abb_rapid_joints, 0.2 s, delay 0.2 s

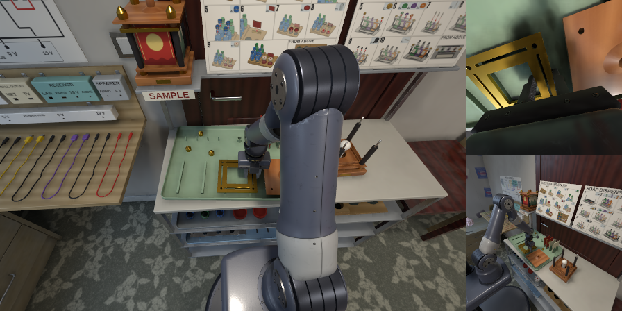R joints -8 38 104 0 38 11, 444 52 24, 0 0 -100, -7 -100 0, 35. Torso joints 492. Base. Camera 17 149 691, 62 -4 -78, -6 -100 0
MoveAbsJ [-7.6,38.4,103.5,0.2,37.8,11.2], vmax, fine, tool0;
g_MoveTo 34.7;
Set_torso [491.8];
Set_base [0.0,0.0,0.0];

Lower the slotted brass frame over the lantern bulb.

MoveAbsJ [-7.2,37.7,103.5,0.0,38.7,10.9], vmax, fine, tool0;
g_MoveTo 0.2;
Set_base [-0.1,0.0,0.0];
